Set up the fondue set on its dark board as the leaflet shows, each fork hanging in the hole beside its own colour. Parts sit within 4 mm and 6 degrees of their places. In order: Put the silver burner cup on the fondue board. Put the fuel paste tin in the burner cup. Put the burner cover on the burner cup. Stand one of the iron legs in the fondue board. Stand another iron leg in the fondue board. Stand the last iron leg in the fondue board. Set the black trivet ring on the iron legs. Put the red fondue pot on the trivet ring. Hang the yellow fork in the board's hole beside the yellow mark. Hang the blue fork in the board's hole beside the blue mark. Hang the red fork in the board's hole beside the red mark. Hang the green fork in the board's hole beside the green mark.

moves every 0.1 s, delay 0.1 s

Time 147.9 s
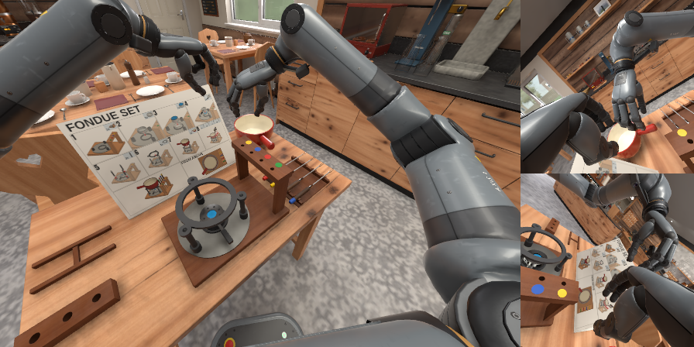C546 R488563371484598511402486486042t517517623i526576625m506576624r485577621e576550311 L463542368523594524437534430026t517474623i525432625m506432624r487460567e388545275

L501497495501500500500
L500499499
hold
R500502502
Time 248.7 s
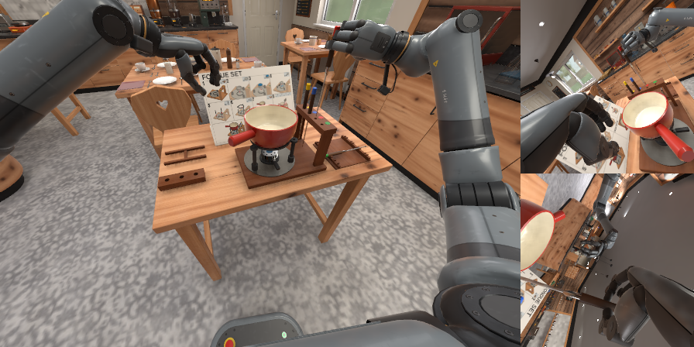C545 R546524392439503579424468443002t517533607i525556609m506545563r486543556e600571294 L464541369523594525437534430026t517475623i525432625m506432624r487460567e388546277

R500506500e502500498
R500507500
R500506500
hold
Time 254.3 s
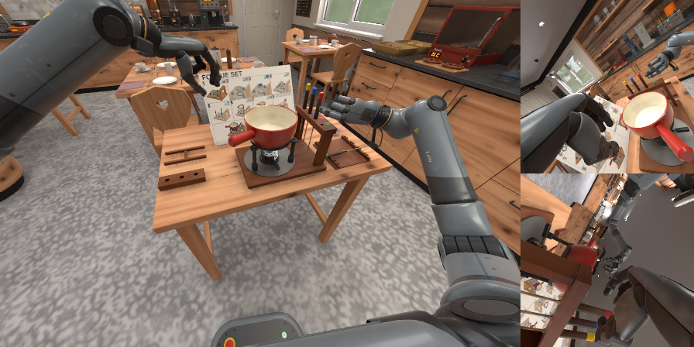C545 R553564384439503579424468443032t517516618i527582623m506548597r487540566e603592277 L464541369523594525437534430026t517475623i525432625m506432624r487460567e388546277

Rm500539508
Rt500492498m500520500
Rt500497499
hold
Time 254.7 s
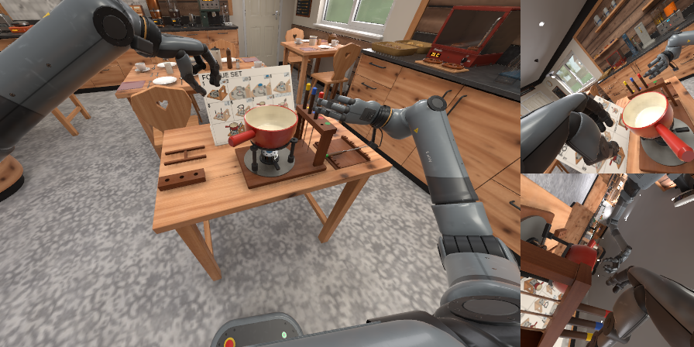C545 R553564384439503579424468443096t517489622i529606624m506604625r487540566e603592277 L464541369523594525437534430026t517475623i525432625m506432624r487460567e388546277

Rm500501500
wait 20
R500488500t500505501i500499500m500499500e504492502
R500473500t500513502i499494501m500493500e506487504
R501459499t500518502i499489501m500488500e507482507
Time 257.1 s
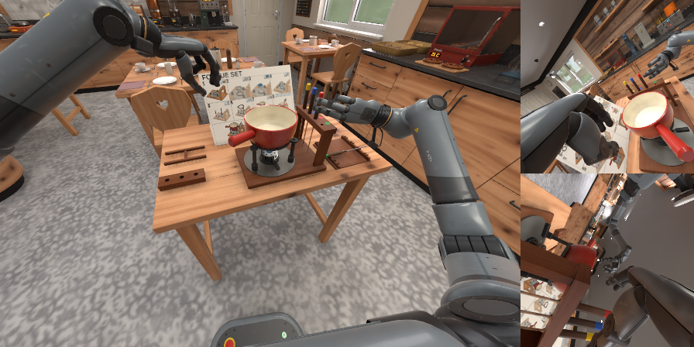C545 R553562384439503579424468443096t517488622i529605624m506607624r487540566e604591277 L464541369523594525437534430026t517475623i525432625m506432624r487460567e388546277

R502451500498501500500t500515501i499486501m500488500e507478509
R506447501496504500500t500512500i499488500m500488500e509473508
R511448502493506501500t500512500i499489500m500488500e512469504
R517457504490509502500t500514500i499489500m500488500e514469498
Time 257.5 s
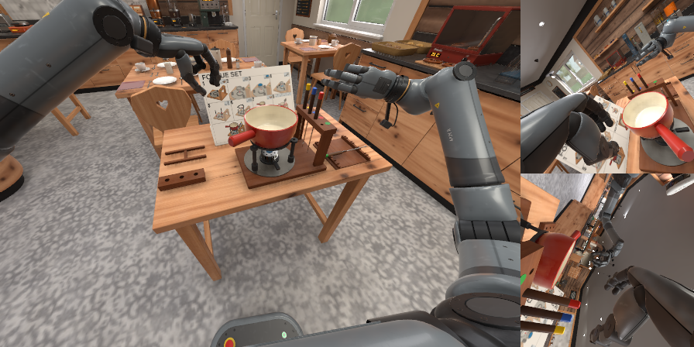C545 R554542384441505581423466446070t517506624i528591625m506594624r487540566e607581281 L464541369523594525437534430026t517475623i525432625m506432624r487460567e388546277

R521470506487511502500t500516500i499488500m500488500
R523483506486512502500i499489500m500488500
R524493507486512502500t500509500i499488500m500488500
R523500507486512501500t500502500i499489500m500488500
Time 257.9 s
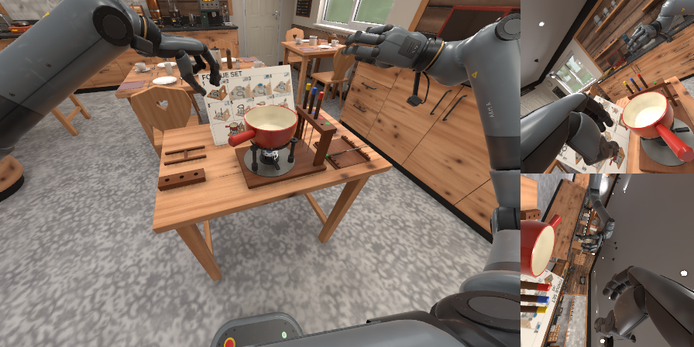C545 R563528387454520587417455466039t517523624i526577625m506579625r487540566e613568279 L464541369523594525437534430026t517475623i525432625m506432624r487460567e388546277

R523504507485513501500t500502500i499494500m500495500
R522506507485513502500t500502500i500496500m500495500e510476484
R521508507486512502500t500502499i500498499m500499499e508474486
R518509506486512501500t501506498i500496499m500497499r500500498e506474489
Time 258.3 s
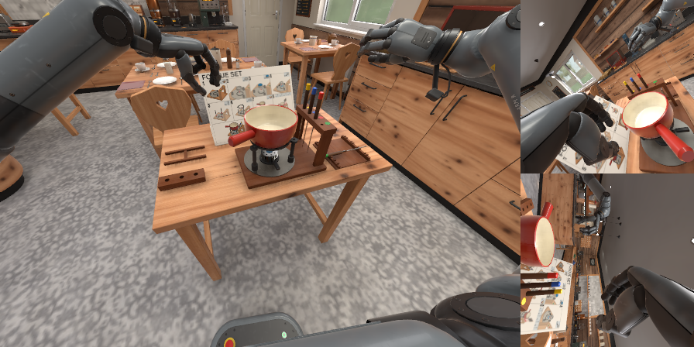C545 R574530390470539587414449493026t517526624i525568625m506569625r487540566e618559272 L464541369523594525437534430026t517475623i525432625m506432624r487460567e388546277

R516508506486512501500t500501500i500499500m500499500r500500501e503476490
R513508505486512502500t500504499i500498500m500498500r500500499e502475492
R511508504485512502500t500506499i500497500m500497500r500500498
R509508503485513501500t500498500i500501500m500499500r500500501
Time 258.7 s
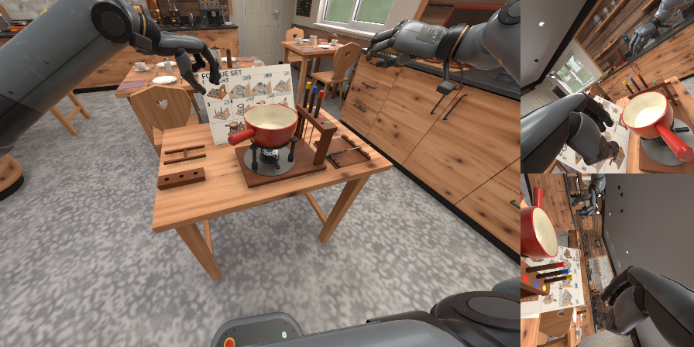C545 R582534392484557581417448520020t517529623i525565625m506567624r487540566e620548268 L464541369523594525437534430026t517475623i525432625m506432624r487460567e388545277

R507509503486513501500t500496501
R504508503486512502500r500500502
R502509502485512502500
R500509501485512501500
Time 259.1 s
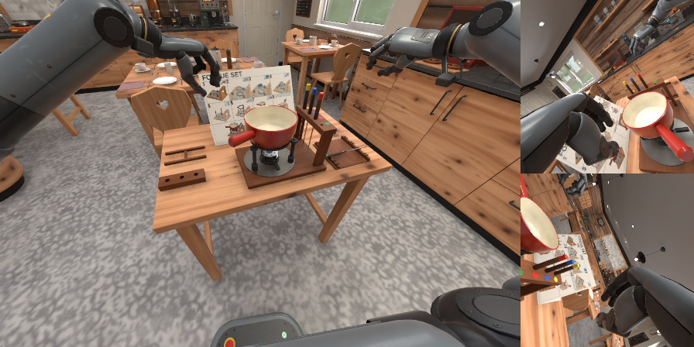C545 R585539394496573568424453546021t517528623i525566625m506566624r487540567e619541268 L464541369523594525437534430026t517475623i525432625m506432624r487460567e388546277

R497508501486512501500
R494509500486513502500
R492510499486513502500
R491512499486512502500
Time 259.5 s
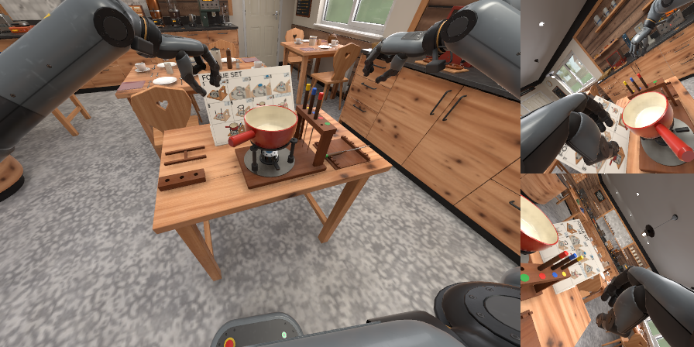C545 R585544393505586550436465568022t517528623i525566625m506566624r487540567e617540272 L464541369523594525437534430026t517475623i525432625m506432624r487460567e388546277

R491515499485512502500
R491522499485512502500
R491529499486512501500
R492539499487511501500
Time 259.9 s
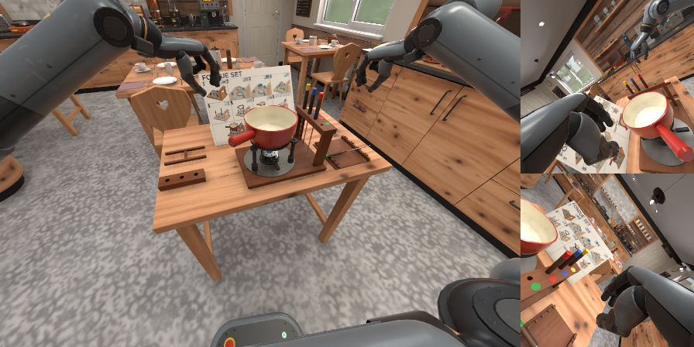C545 R581552392510596528451480585022t517528623i525566625m506566624r487540567e614542279 L464541369523594525437534430026t517475623i525432625m506432624r487460567e388546277

R492548499488510501500
R494554500490508501500
R496555500493505501500
R498554500496503501500e502513498
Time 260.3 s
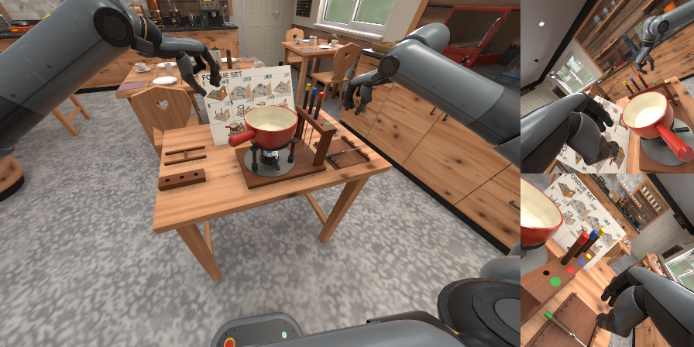C545 R578572391511599508465496594022t517528623i525566625m506566624r487540567e612548283 L464541369523594525437534430026t517475623i525432625m506432624r487460567e388546277

R498554500498502500500e502513498
R499552500e502513499
R500549500
R500538500
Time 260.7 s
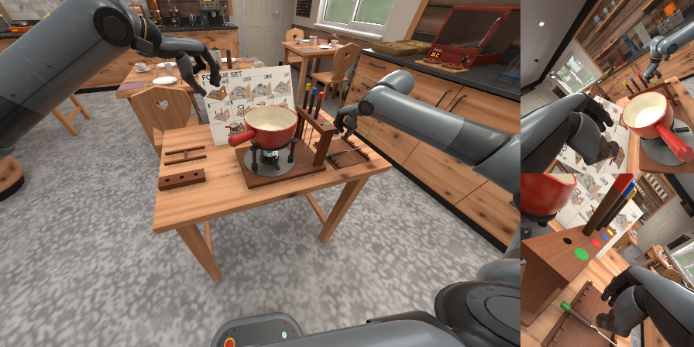C545 R577596391511599504468500595022t517528623i525566625m506566624r487540567e613553283 L464541369523594525437534430026t517475623i525432625m506432624r487460567e388546277

R500526499
R500512499
R500503500
R500500500
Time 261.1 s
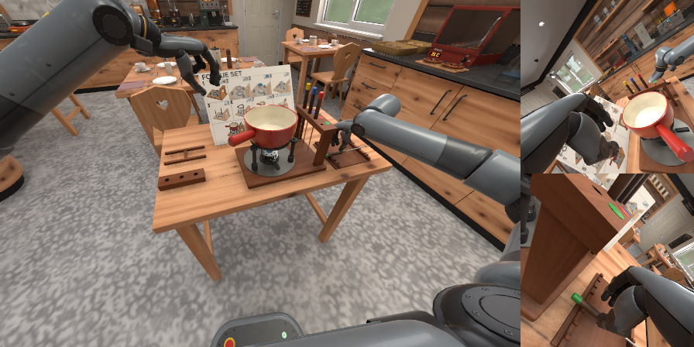C545 R577608391511599504468500595022t517528623i525566625m506566624r487540567e613557282 L464541369523594525437534430026t517475623i525432625m506432624r487460567e388546277

hold
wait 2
R499508499
R498517498
R499521498
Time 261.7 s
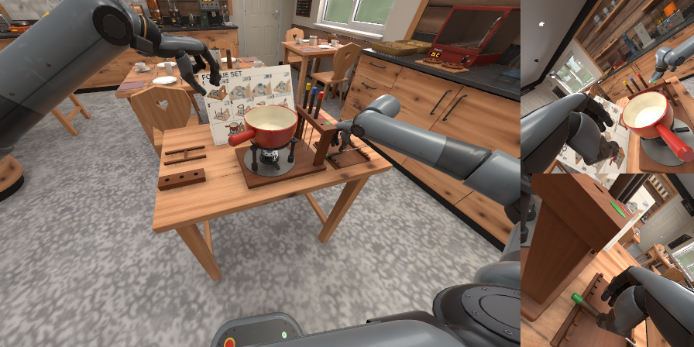C545 R577609391511599504468500595022t517528623i525566625m506566624r487540567e613558282 L464541369523594525437534430026t517475623i525432625m506432624r487460567e388546277

R500517500
R500510500
hold
hold
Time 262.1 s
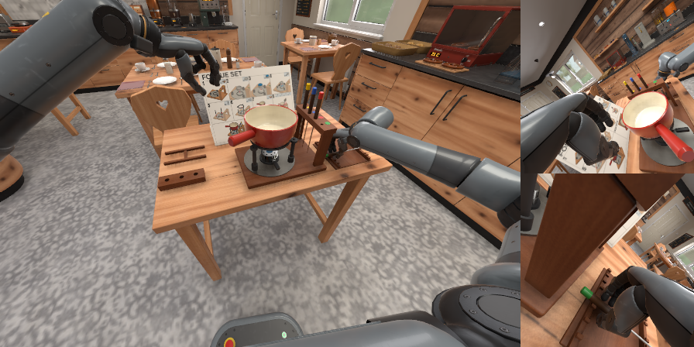C545 R576616390511599504468500595022t517528623i525566625m506566624r487540567e613561282 L464541369523594525437534430026t517475623i525432625m506432624r487460567e388546277

Rt500503500i500498500m500498500
Rt500505500i500495500m500496500
Rt500505500
Rt500505500i500495500m500496500
Rt500504500i500495500m500496500
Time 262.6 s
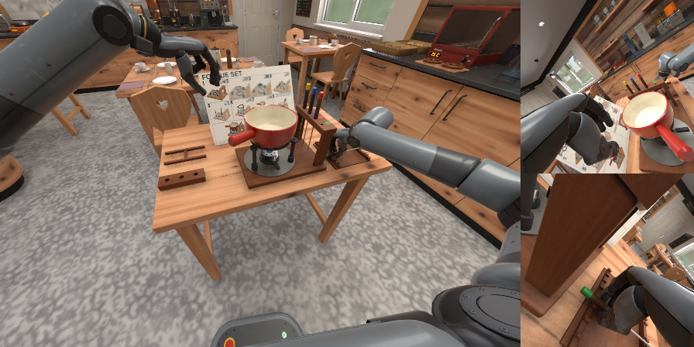C545 R576616390511599504468500595014t517532624i525562625m506563624r487540567e613561282 L464541369523594525437534430026t517475623i525432625m506432624r487460567e388546277

Rt500504500i500497500m500496500
Rt500502499i500499499m500500499
Rt501506498i500498499m500499499r500500498
Rt501508497i500497498r500500497
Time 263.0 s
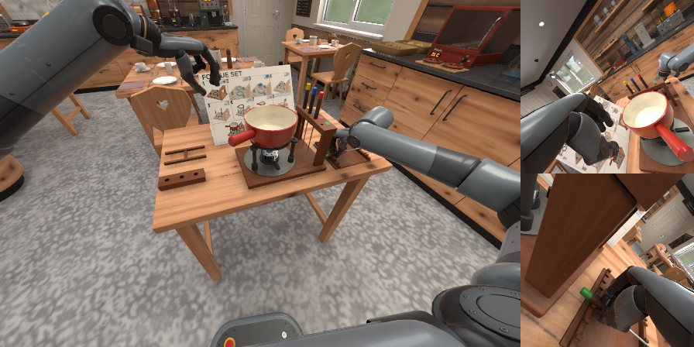C545 R576616390511599504468500595011t517533624i525560625m506560625r487540567e613561282 L464541369523594525437534430026t517475623i525432625m506432624r487460567e388546277

Ri500496499m500497499
Ri500495499r500500497
Rm500496499r500500497
hold
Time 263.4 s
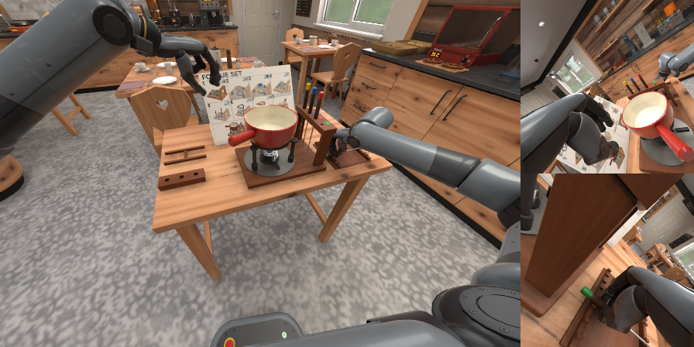C545 R576616390511599504468500595010t517535623i525561625m506561624r487540564e613561282 L464541369523594525437534430026t517475623i525432625m506432624r487460567e388546277

R500497500r500500497
R500487500
R500475499499500502500
R501463499498500507500r500501497
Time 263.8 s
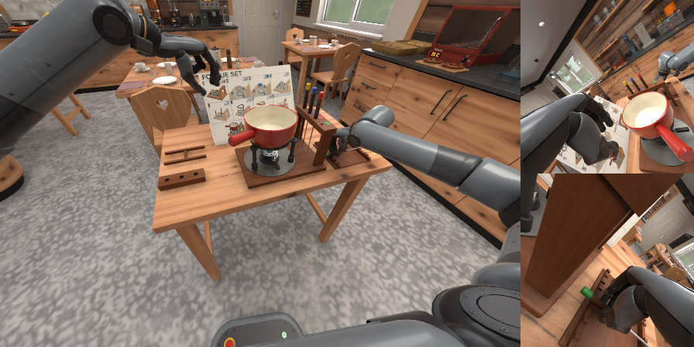C545 R576614390511599504468500595010t517534623i525560625m506560624r487540560e613560282 L464541369523594525437534430026t517475623i525432625m506432624r487460567e388546277

R502456499497501513500
R503455500497502517500
R502460499497503518500
R503461500497503519500r500501499
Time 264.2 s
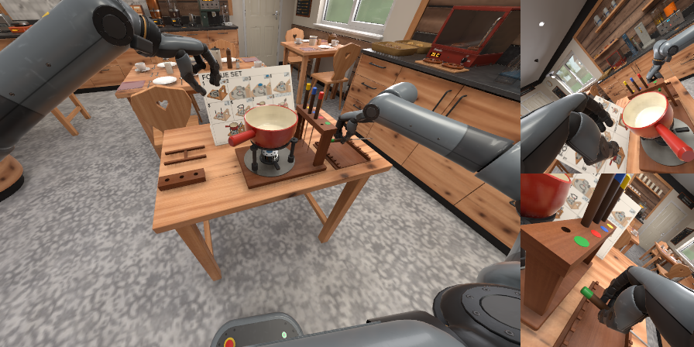C545 R577597390494600500470498595010t517534623i525560625m506560624r487541557e614554281 L464541369523594525437534430026t517475623i525432625m506432624r487460567e388546277

R503463500496502519500
R502464500496502518500
R502465499496503518500e499492501
R503465499496503518500
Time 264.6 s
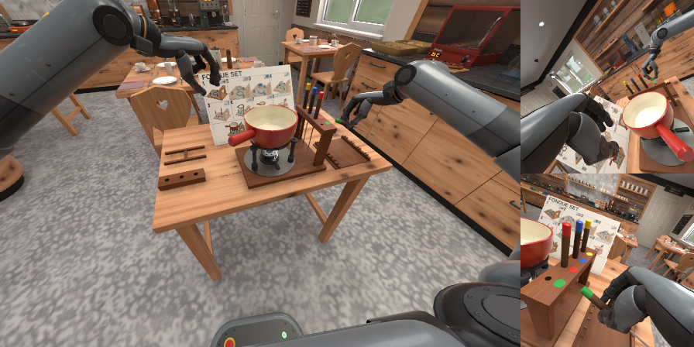C545 R577580390466594496475495597010t517534623i525560625m506560624r486542557e614552281 L464541369523594525437534430026t517475623i525432625m506432624r487460567e388546277

R503465499497502518500
R502467499497502518500
R503466500496503518500
R503465500496503519500
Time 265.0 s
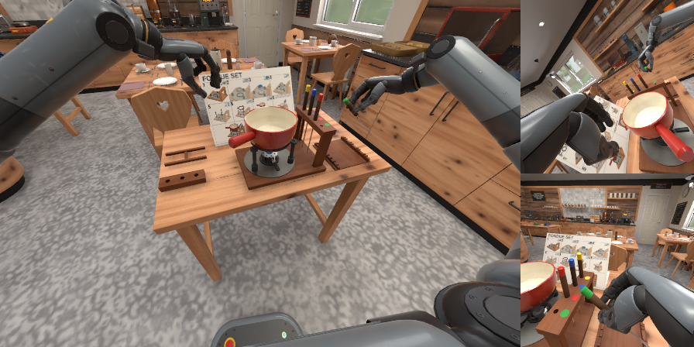C545 R577566389442581493480494598010t517534623i525560625m506560624r486542556e613551282 L464542369523594525437534430026t517475623i525432625m506432624r487460567e387546277

R502466499497502519500
R502467499497502518500
R501467499496503518500
R499467498496503518500
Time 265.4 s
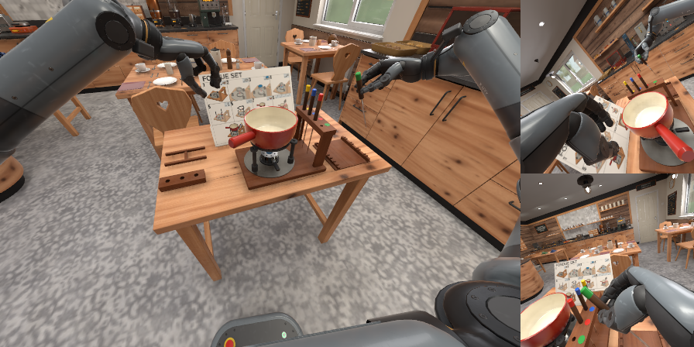C545 R578550389421561492486495599010t517534623i525560625m506560624r486542556e612551284 L464542369523594525437534430026t517475623i525432625m506432624r487460567e387546277

R497468498497502518500
R494469497497502518500e501499496
R489472495497503518500e506498490
R480475492496503518500
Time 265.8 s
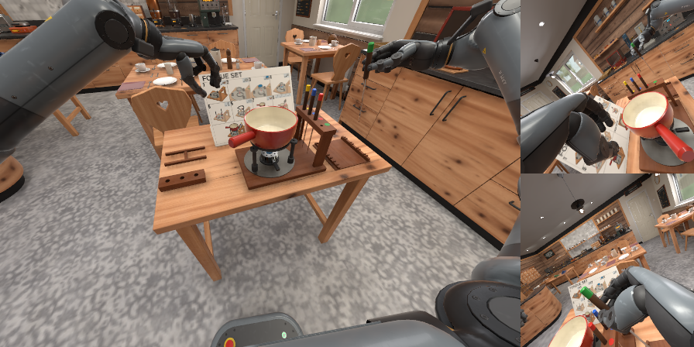C545 R576534388407536493491497600010t517534623i525560625m506560624r486542556e612549284 L464541369523594525437534430026t517475623i525432625m506432624r487460567e388546277

R470481489496502517500
R462494486498501512500e509511483
R458504486499501507500e508513486
R465508489e505513491
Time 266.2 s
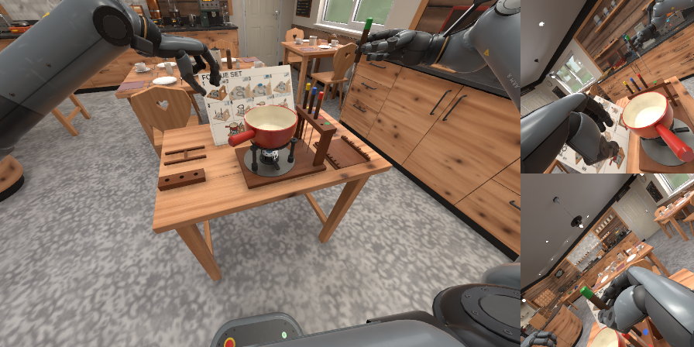C545 R563525384401513495495500600010t517534623i525560625m506560624r486542556e616550278 L464541369523594525437534430026t517475623i525432625m506432624r487460567e388546277

R476507492
R489505496
hold
hold
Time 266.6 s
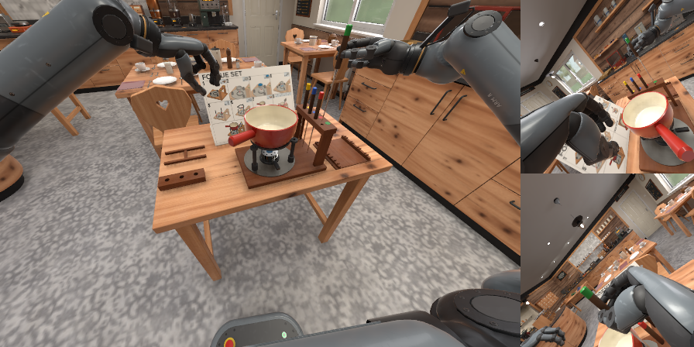C545 R552528380401510495495500600010t517534623i525560625m506560624r486542556e617554275 L464541369523594525437534430026t517475623i525432625m506432624r487460567e388546277

hold
hold
R501503500
R503506501
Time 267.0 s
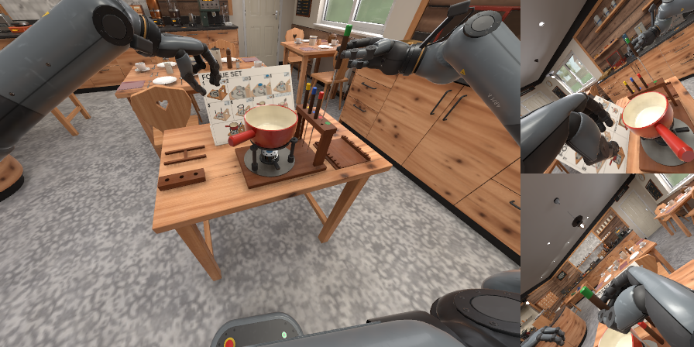C545 R552528380401511495495500600010t517534623i525560625m506560624r486542556e617554275 L464541369523594525437534430026t517475623i525432625m506432624r487460567e388546277

hold
hold
hold
Rt501506498m500497498
hold
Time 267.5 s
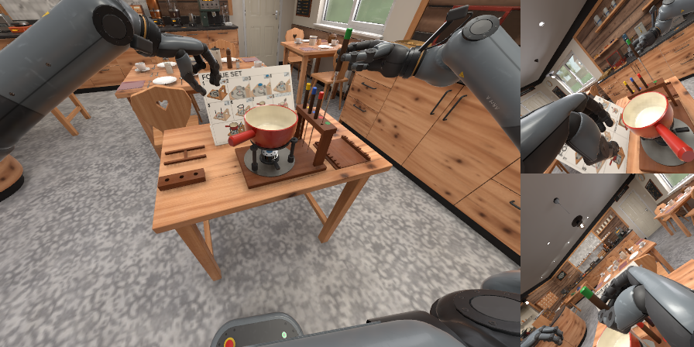C545 R553529381401511495495500600010t517534623i525560625m506560624r486542556e617555275 L464541369523594525437534430026t517475623i525432625m506432624r487460567e388546277

hold
R500503499
R500506499
R500507499
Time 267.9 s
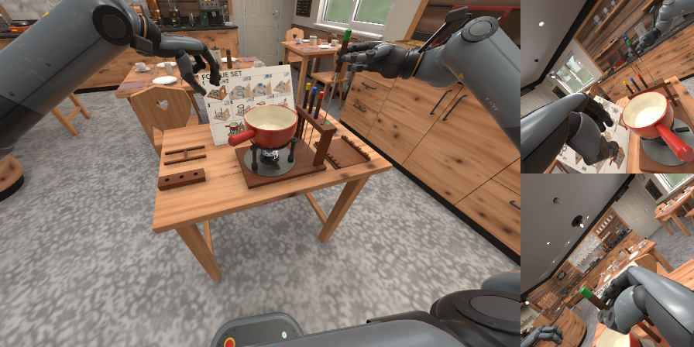C545 R553530380401511495495500600010t517534623i525560625m506560624r486542556e617555274 L464541369523594525437534430026t517475623i525432625m506432624r487460567e388546277

R499507500
hold
R500505501t499506499
hold
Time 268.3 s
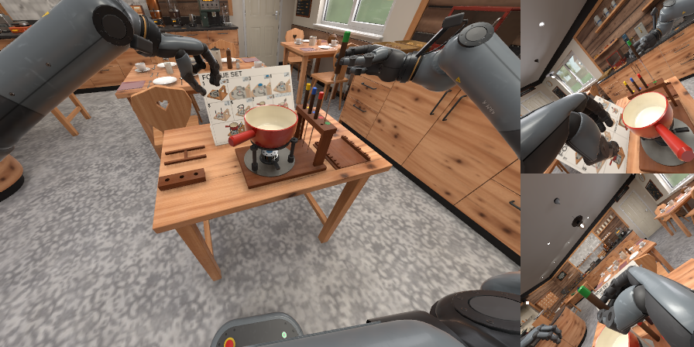C545 R553531380401510495495499600010t518534623i525560625m506560623r486542556e617556274 L464541369523594525437534430026t517475623i525432625m506432624r487460567e388546277

hold
hold
R500499501
R499496500500500500500
R497495500
